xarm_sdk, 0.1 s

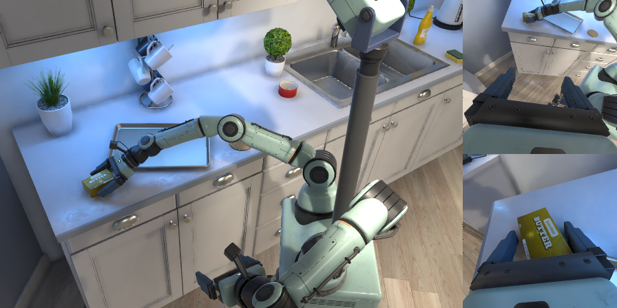R 720 -99 21, 72 51 -47, 57 -82 0, 94. L 231 344 271, 49 -65 -58, -81 -59 -3, 94. Camera 181 862 1070, 6 -75 -66, -99 -12 4
right.set_servo_cartesian([719.6, -98.9, 21.2, -179.7, -62.0, 34.7])
right.set_gripper_position(847)
left.set_servo_cartesian([230.9, 344.5, 270.7, -177.5, -54.2, -56.0])
left.set_gripper_position(850)

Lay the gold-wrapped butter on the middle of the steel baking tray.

right.set_servo_cartesian([719.5, -99.0, 21.1, -179.8, -62.0, 34.8])
right.set_gripper_position(819)
left.set_servo_cartesian([231.0, 344.4, 270.6, -177.5, -54.2, -56.0])
